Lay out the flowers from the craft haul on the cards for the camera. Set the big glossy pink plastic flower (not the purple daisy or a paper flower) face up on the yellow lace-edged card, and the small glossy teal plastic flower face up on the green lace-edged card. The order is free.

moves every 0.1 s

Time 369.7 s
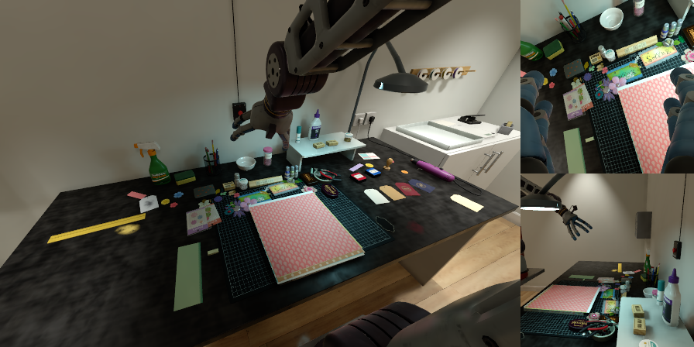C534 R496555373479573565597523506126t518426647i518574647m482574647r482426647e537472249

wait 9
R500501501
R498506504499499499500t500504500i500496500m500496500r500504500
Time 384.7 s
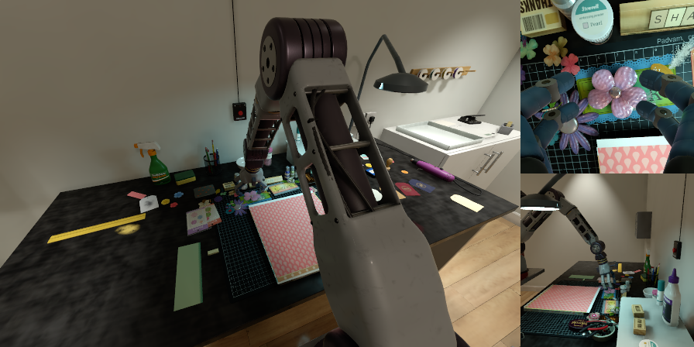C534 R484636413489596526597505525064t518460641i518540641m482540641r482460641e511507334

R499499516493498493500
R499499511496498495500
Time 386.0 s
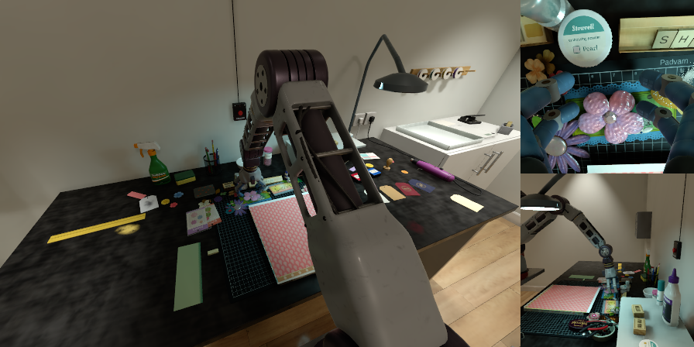C534 R483643419493598520596500529063t518460641i518540641m482539641r482460641e508516341

R500506500t500505499i500493499m500493499r500507499
R500505500t500501497i500498497m500499497r500501497
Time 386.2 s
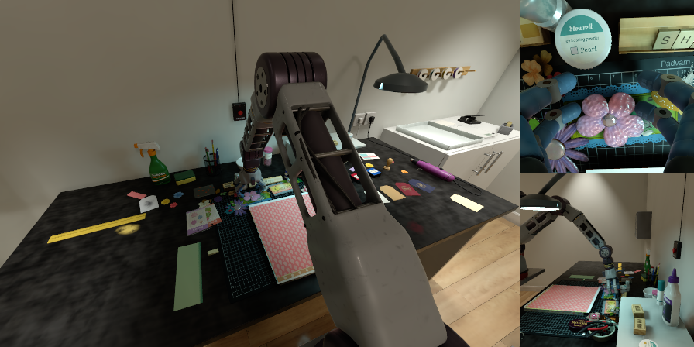C534 R483644419494598520596500529058t518463640i518537641m482538640r482463640e508517342

R500505500t500501500i500497499m500497499r500503499
R500505499t500502500i500496499m500494499r500505499
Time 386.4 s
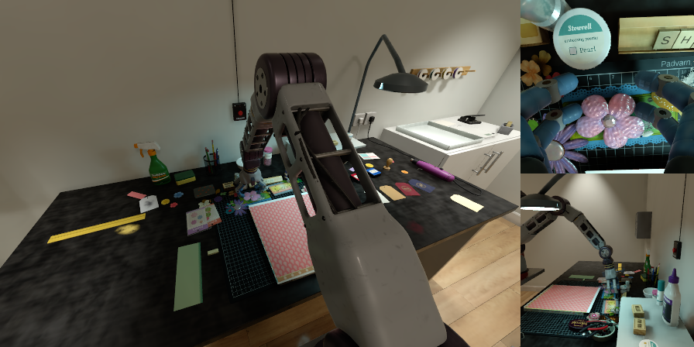C534 R483645419494598520596500529055t518464638i518535639m482537638r482464638e508517342

R500505498m500494501
Rt500503499i500496498m500493499r500506498
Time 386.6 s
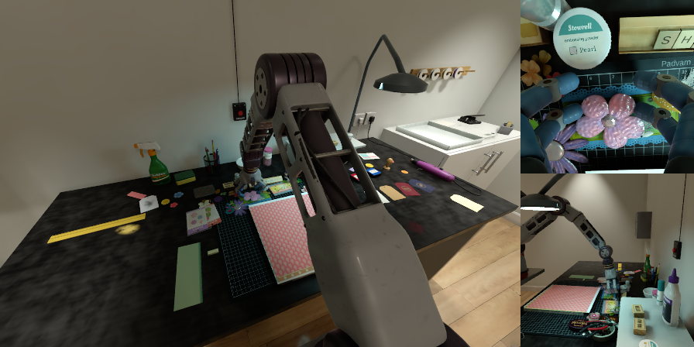C534 R483645419494598520596500529051t518465639i518533639m482536638r482465638e508517342

R500505498i500497498
hold
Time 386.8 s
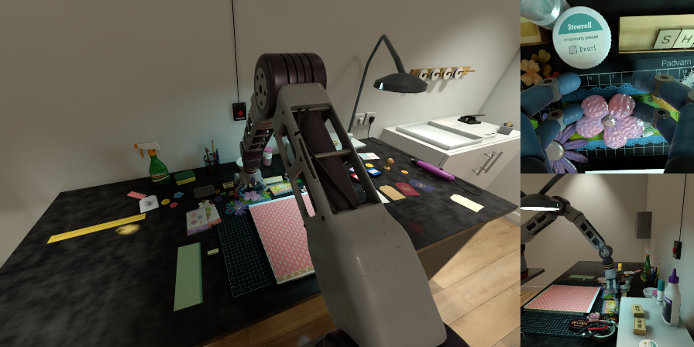C534 R483645419494598520596500529047t518467638i518530638m482535637r482466638e508517342

Rt500501499
R500503498
R500501498
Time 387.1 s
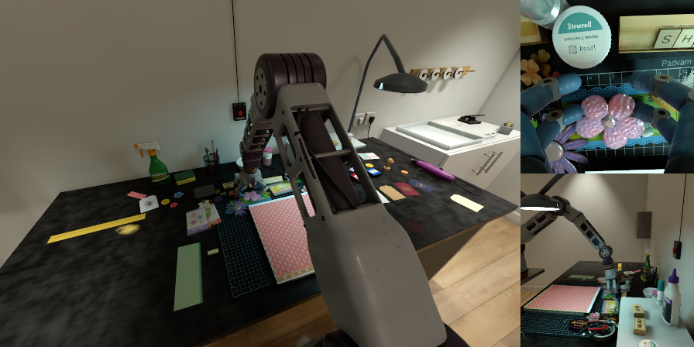C534 R483645419494598520596500530046t518468638i518530637m482535637r482466637e508517342

R500497499
R500493499
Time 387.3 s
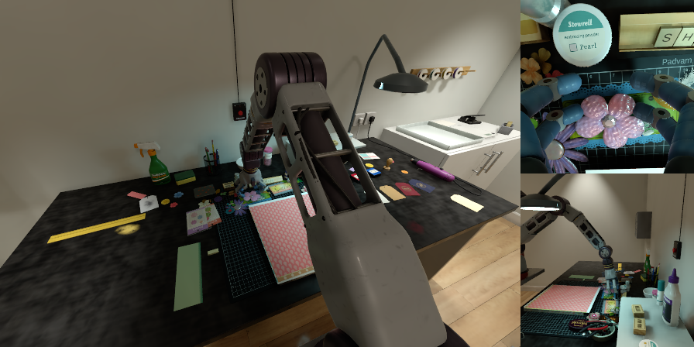C534 R483645418494598520596500529046t518468637i518530637m482535638r482466637e508517341

R500487500
R500484500
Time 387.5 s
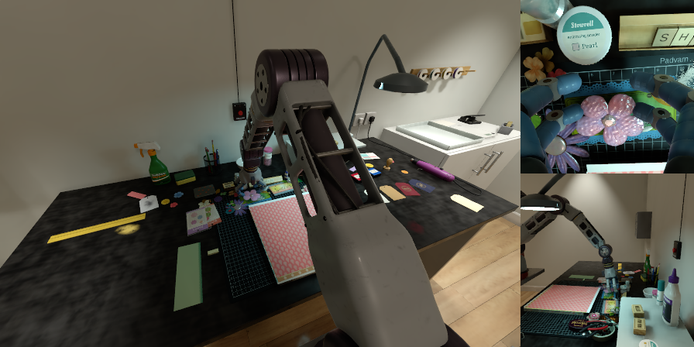C534 R483642418493598520596500529046t518468637i518530637m482535638r482466637e508515340

R500482500
R500484500
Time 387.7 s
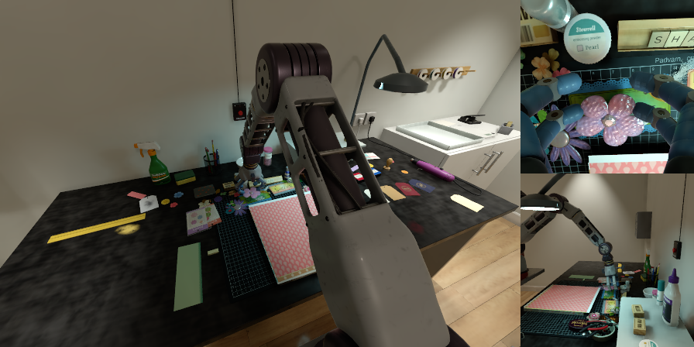C534 R483639418493598520596500529046t518468637i518530637m482535638r482466637e509513339

R500490500
R500496500
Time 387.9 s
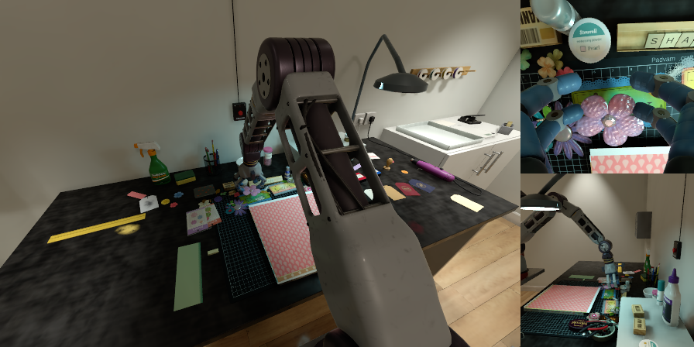C534 R483636419493598520596500529046t518468637i518530637m482535638r482466637e509512338

hold
hold
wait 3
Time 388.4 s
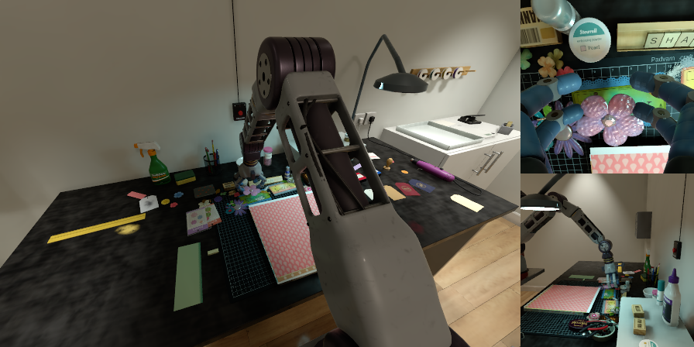C534 R483636418493598520596500529046t518468637i518530637m482535638r482466637e509512338

R507500504499501500500
R516499508499502500500
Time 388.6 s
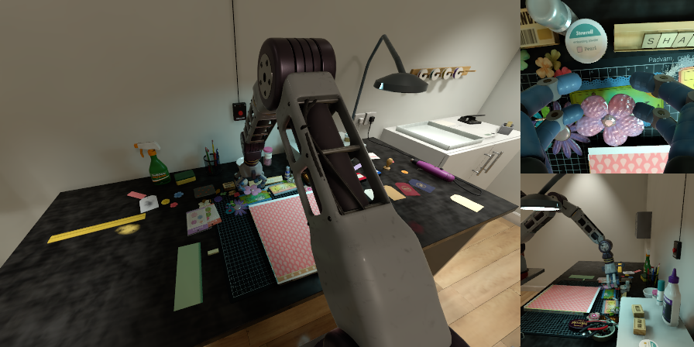C534 R485636419494598519596501528046t518468637i518530637m482535638r482466637e510512338

R528499514499504500500
R537498518499505500500
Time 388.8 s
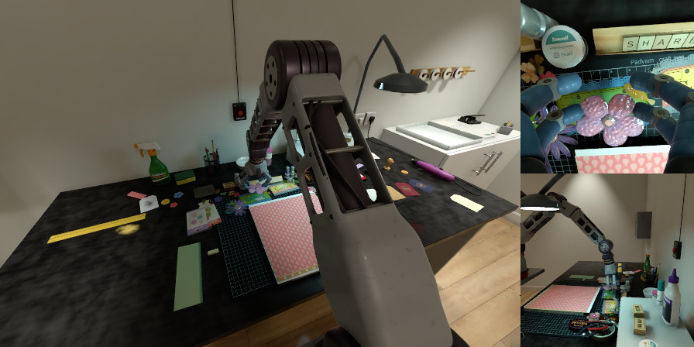C534 R491636422494598519597501525046t518468637i518530637m482535638r482466637e512513340

R545498522498506500500
R549498523497507500500
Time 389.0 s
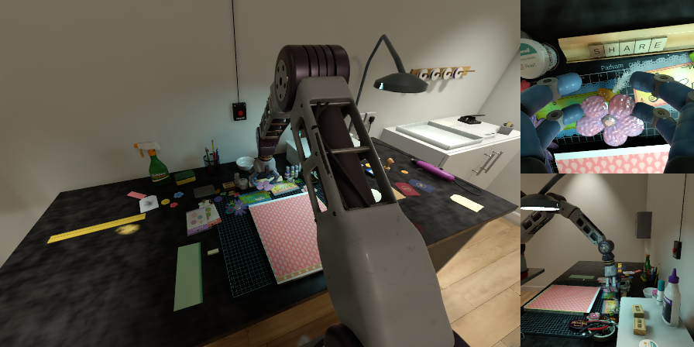C534 R501635427495598518598501521046t518468637i518530637m482535638r482466637e517514342

R549502524497507500500
R546506522498506500500
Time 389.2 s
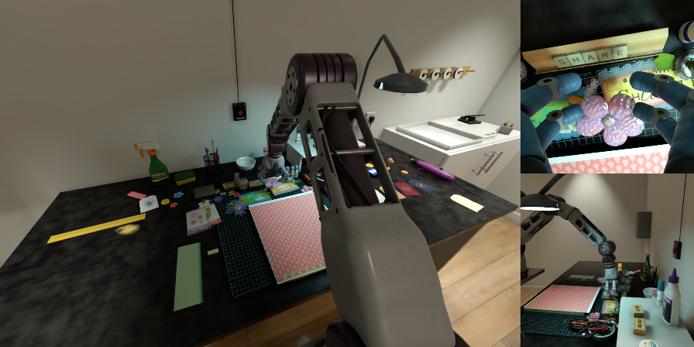C534 R511636432496599516599502516046t518468637i518530637m482535638r482466637e523517345

R532516515499504500500
R516523508
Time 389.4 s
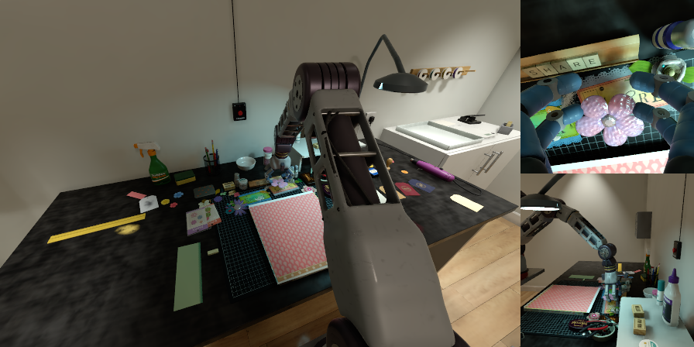C534 R517640435496599515599502514046t518468637i518530637m482535638r482466637e526521348

R505522503
R502515501
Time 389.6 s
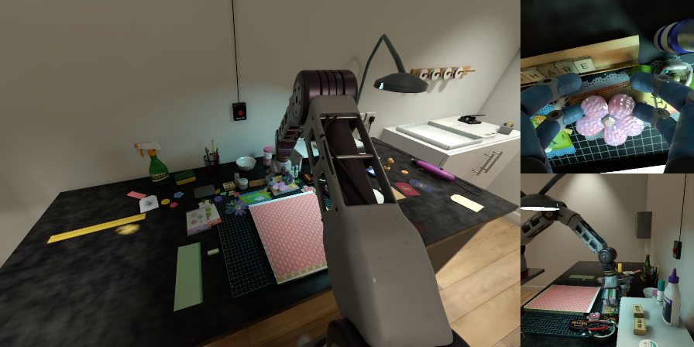C534 R518644435496599515599502514046t518468637i518530637m482535638r482466637e527524350

R500507500
hold
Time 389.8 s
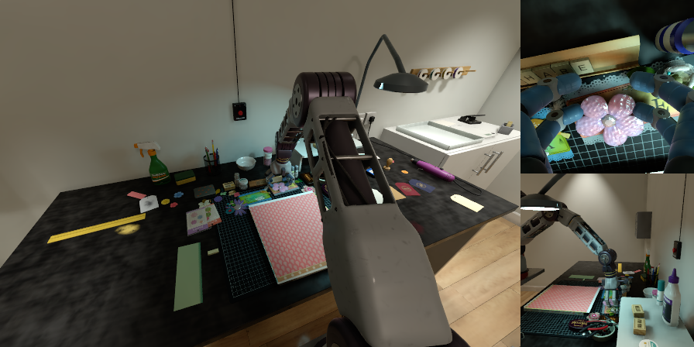C534 R518645435496599515599502514046t518468637i518530637m482535638r482466637e527525351

hold
hold
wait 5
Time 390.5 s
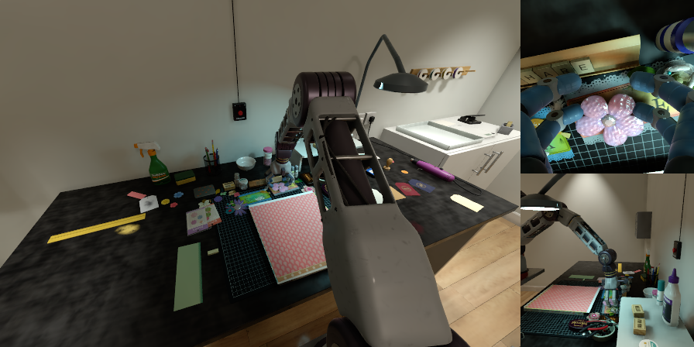C534 R518645435496599515599502514046t518468637i518530637m482535638r482466637e527525351

hold
R500499500i500501500m500495499r500504500
R500498500t500496503i500505503m500499502r500500503
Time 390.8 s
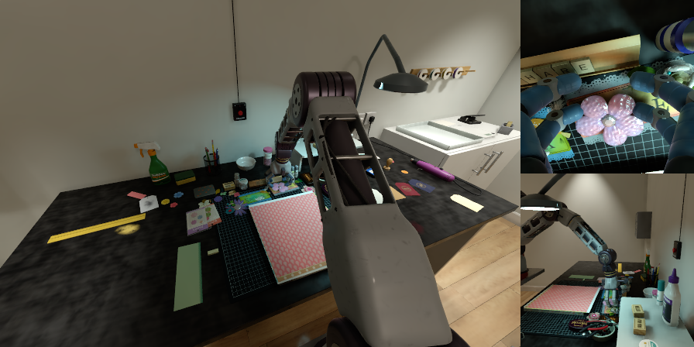C534 R518645435496599515599502514046t518468638i518530637m482535638r482465638e527525351

R500497500t500494504i500510505m500504504r500495504
R500497500t500492504i500510505m500506504r500494504
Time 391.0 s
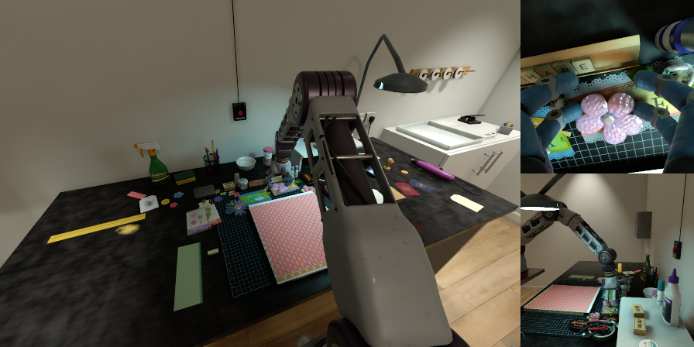C534 R518644435496599515599502514057t518463641i518536641m482537641r482463641e527525350

R500496500m500505503r500495503
R500495500
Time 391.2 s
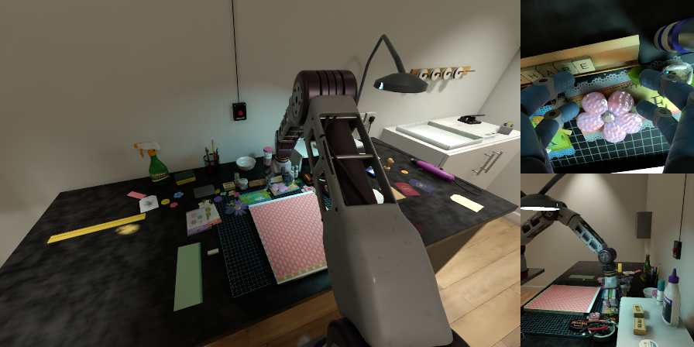C534 R518643435496599515599502514065t518459642i518540643m482541642r482459642e527524350

R500493500
R500491500
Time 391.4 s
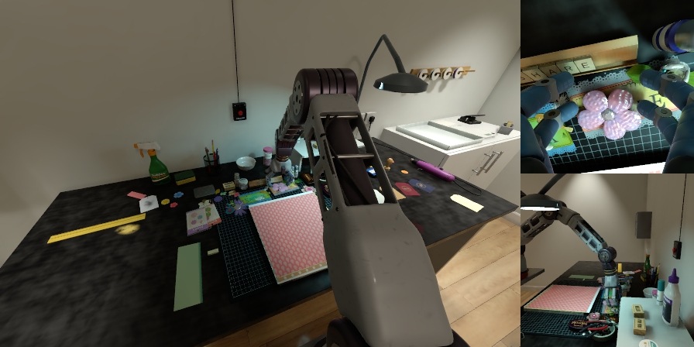C534 R518642435496599515599502514065t518459642i518541643m482541643r482458643e527524350

R500484500
R498478499t500502498i500499498m500498498r500502498
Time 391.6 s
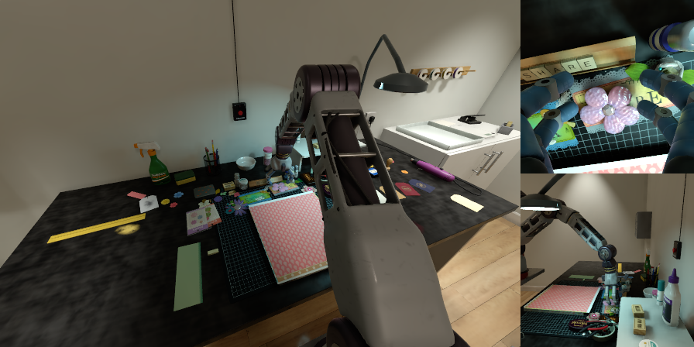C534 R518638435496599515599502514065t518459642i518541643m482541643r482459643e527522349

R489475491499501500500t500506492i500495493m500495493r500505493
R479477482499502499500t500506492m500495493r500505493
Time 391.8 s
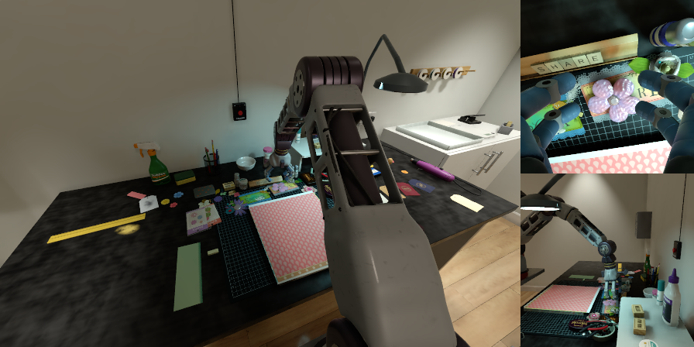C534 R515633433496599515599502513057t518463637i518537639m482537639r482463639e526518346

R473485476496507498500t500503495i500496493m500496493r500504493
R470494474493512498500i500496493m500496493r500504493
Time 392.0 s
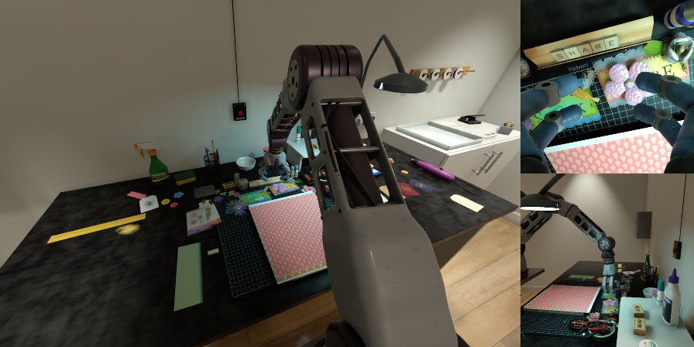C534 R509630427499599512600501507053t518465634i518535635m482535635r482465635e523514343

R465501470491514498500i500497495
R460501465492514498500t500501499m500498497r500502497
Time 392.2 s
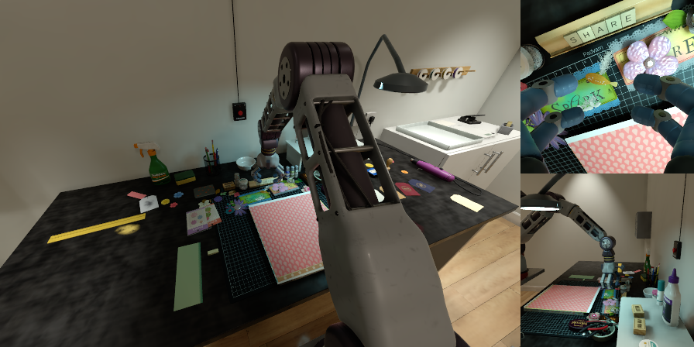C534 R502630421501600506600499496051t518465634i518532631m482532631r482467631e519513342

R458501463492513497500t500503497
R457500463492512498500t500503499i500498499m500498499r500503499
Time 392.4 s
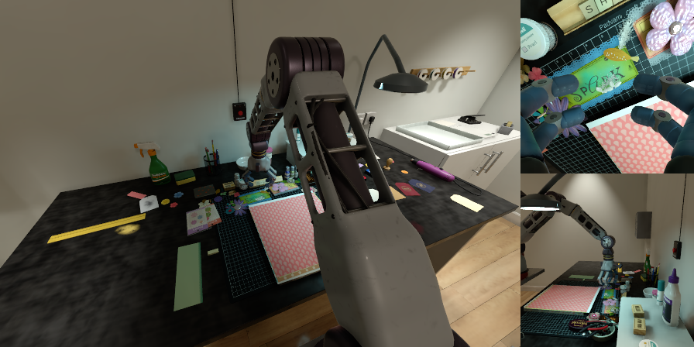C534 R493630413504600501599497487049t518467633i518532631m482532630r482468631e513512339

R457502463492512498500t500503501i500494498m500494498r500506498
R457501462492513498500t500501499i500501500m500500501r500499500
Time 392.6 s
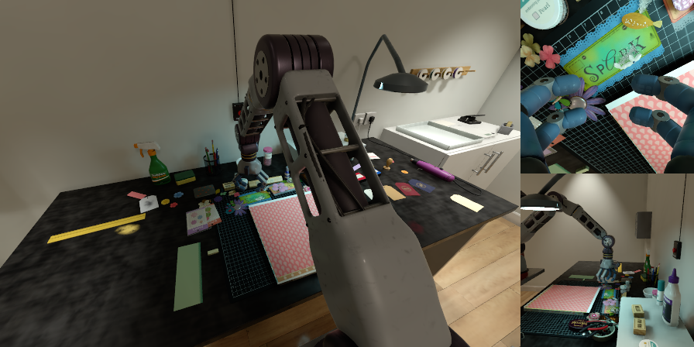C534 R484631405505600495598494479045t518468634i518529630m482529629r482471630e508511337

R457502462492513498500i500502501m500502501r500498501
R459501464492513498500
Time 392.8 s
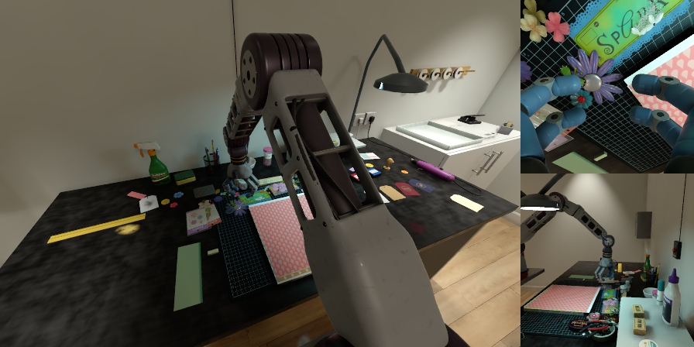C534 R475631397506599489595491470047t518468632i518531630m482531631r482469631e503511335

R464502469492513498500
R470504474492512498500t500500499
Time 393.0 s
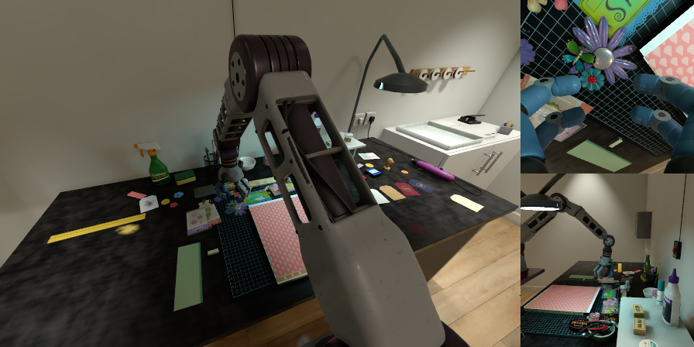C534 R468631390506598484591488461047t518468631i518532631m482532631r482468631e499511333

R476514479495508499500
R481522483
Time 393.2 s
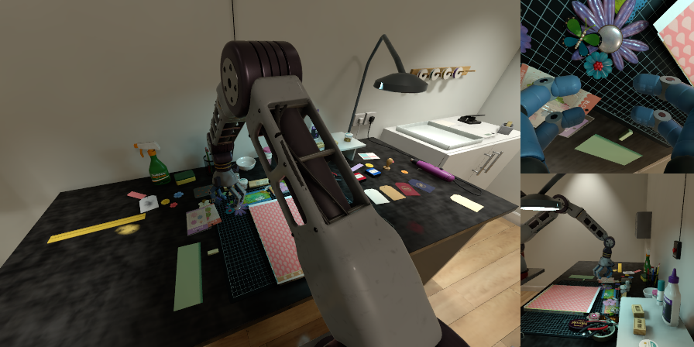C534 R463635386506598481589486457047t518468631i518532631m482532631r482468631e495513333

R489523490
R496519497
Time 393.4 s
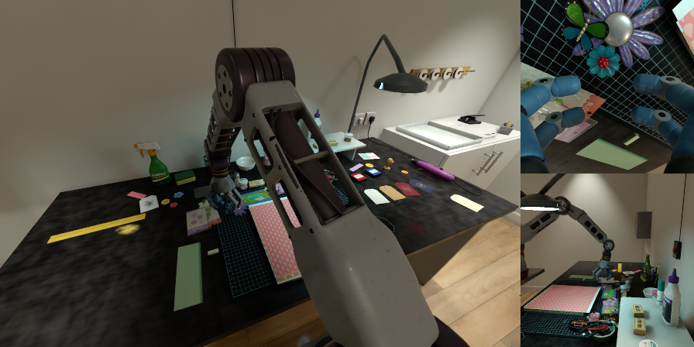C534 R462639384506598480589486457047t518468631i518532631m482532631r482468631e493515334

R500511500
hold
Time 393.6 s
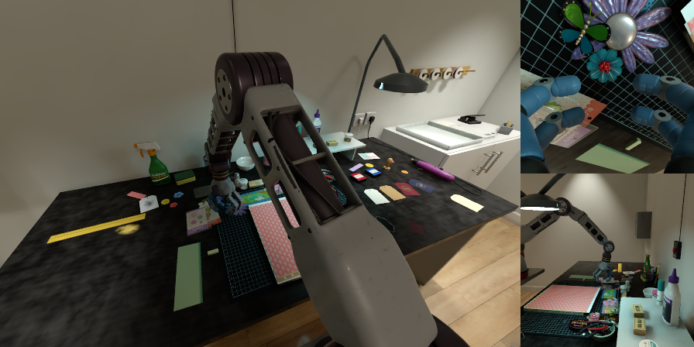C534 R462641384506598480589486457047t518468631i518532631m482532631r482468631e492517335

hold
R500501501
R501502502
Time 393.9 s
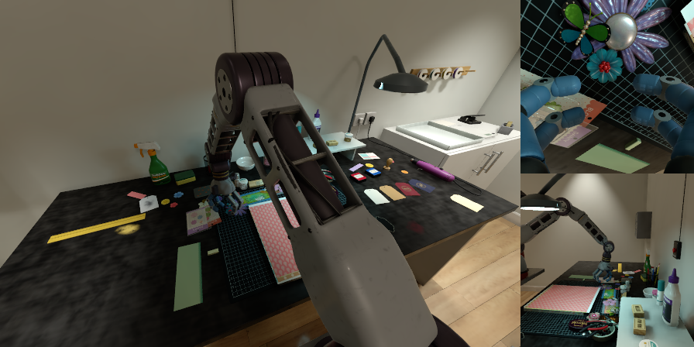C534 R462641384506598480589486457047t518468631i518532631m482532631r482468631e492517335

R502504502
R503504502499500500500
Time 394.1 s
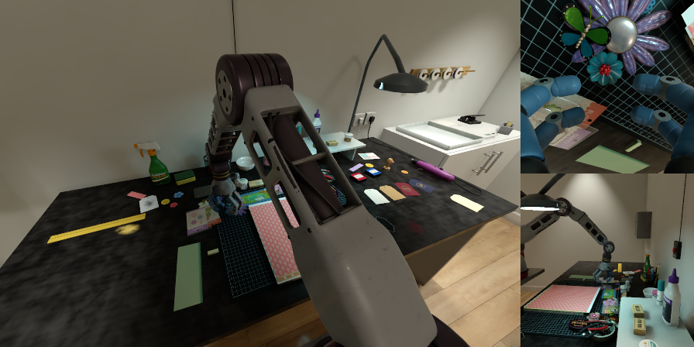C534 R462642385506598480589486457047t518468631i518532631m482532631r482468631e493517335

R502505502
R501505502
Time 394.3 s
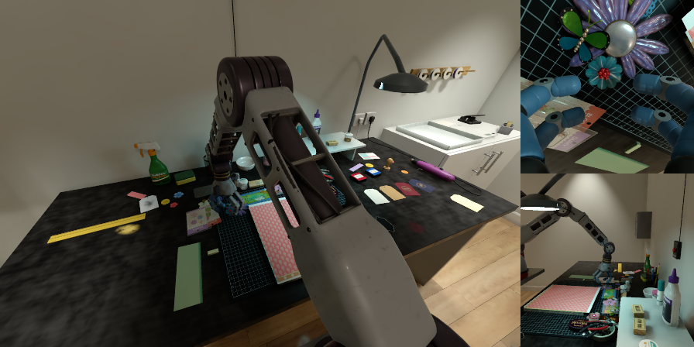C534 R463643385506598479589486458047t518468631i518532631m482532631r482468631e493518336

R500505501
R500506500
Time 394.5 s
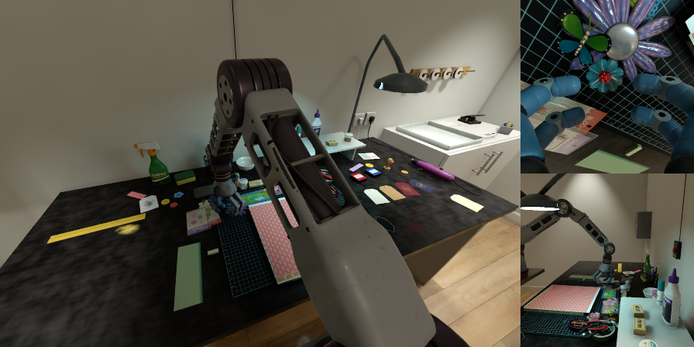C534 R463644386506598479589486458047t518468631i518532631m482532631r482468631e492519337

R500506500
R500505500
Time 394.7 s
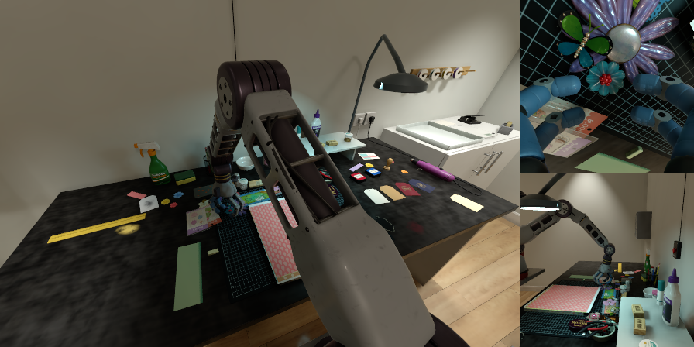C534 R463645386506598479589486458047t518468631i518532631m482532631r482468631e492520337

R500504500
R500504500
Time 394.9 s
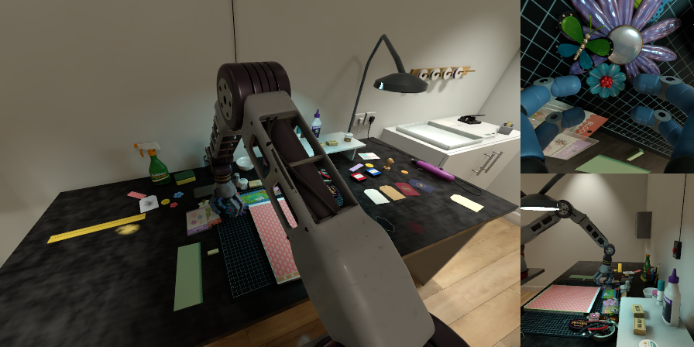C534 R463646386506598479589486458047t518468631i518532631m482532631r482468631e492520337

R500504500
R500500500t500499501
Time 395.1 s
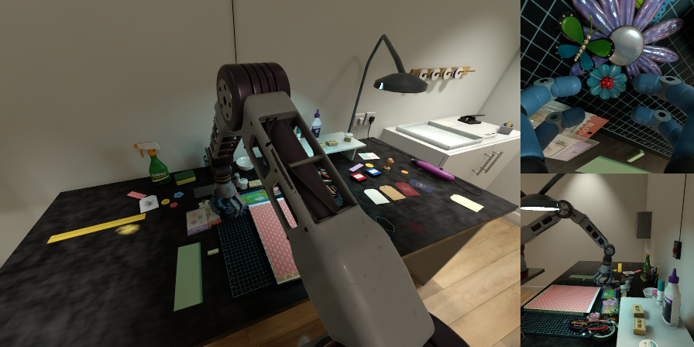C534 R462647386506598480589486458047t518469630i518532631m482532631r482468631e492521338

hold
hold
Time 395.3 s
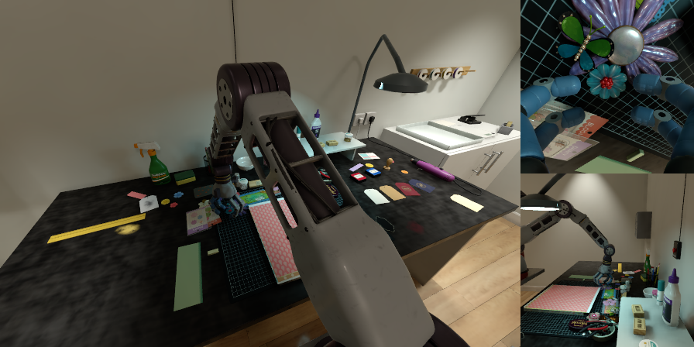C534 R463646386506598480589486458048t518468631i518532631m482532631r482468631e492520337

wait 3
R501501500
Rt500501500i500499500m500498500r500501500
R501502500t500505500i500495500m500495500r500505500
Rt500508500i500492500m500491500r500508500
